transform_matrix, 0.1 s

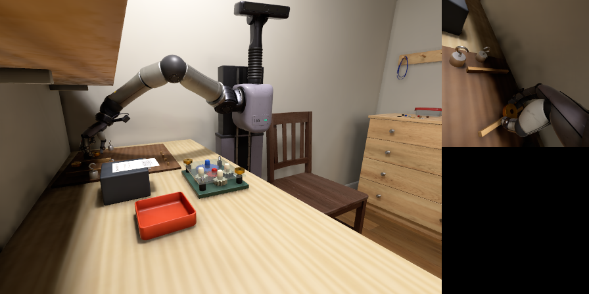R 98 -681 833, 0 0 -100, 55 -83 0, 23, tips 13 22 104, 20 57 105, 5 57 105, -9 35 47. Base. Camera 945 -478 1043, -92 32 -25, 33 95 0
matrix: 0.832 0.555 -0.003 0.098 0.555 -0.832 -0.002 -0.681 -0.004 0.000 -1.000 0.833; gripper: 0.023; thumb: 0.013 0.022 0.104; index: 0.020 0.057 0.105; middle: 0.005 0.057 0.105; ring: -0.009 0.035 0.047
base: 0.000 0.000 0.000

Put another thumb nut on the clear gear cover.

matrix: 0.692 0.722 -0.003 0.126 0.722 -0.692 -0.002 -0.641 -0.003 0.000 -1.000 0.836; gripper: 0.008; thumb: 0.015 0.037 0.099; index: 0.019 0.048 0.103; middle: 0.005 0.050 0.102
